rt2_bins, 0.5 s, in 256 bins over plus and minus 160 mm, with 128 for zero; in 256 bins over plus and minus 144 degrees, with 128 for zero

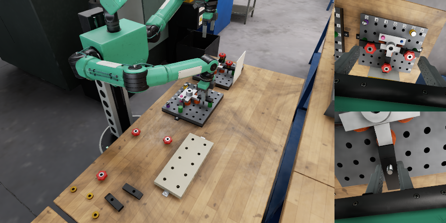R 599 127 79, 0 0 -100, -14 99 0, 26. L 387 453 285, 0 -1 -100, -18 98 0, 110. Base. Camera 1070 -683 824, -50 54 -67, 75 66 -4

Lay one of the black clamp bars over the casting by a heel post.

0 128 128 126 128 128 128 172 128 128 128 128 128 128 0 128 128 128
